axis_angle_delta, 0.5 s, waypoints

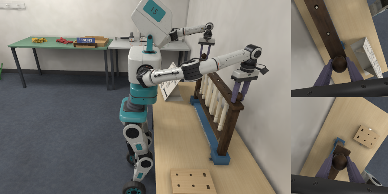R 544 -372 459, -1 1 -100, -94 -34 1, 44. L 552 343 458, 0 0 -100, -97 26 0, 44. Base. Camera 38 -1260 958, 1 87 -49, 100 0 3

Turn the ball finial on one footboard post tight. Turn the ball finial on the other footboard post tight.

right position: 0.0 0.0 0.1; rotation: 0.00 0.00 -1.00 39.1; gripper: 3.4
left position: -0.1 0.0 0.1; rotation: 0.00 0.01 -1.00 38.6; gripper: 3.4
base: 0.0 0.0 0.0
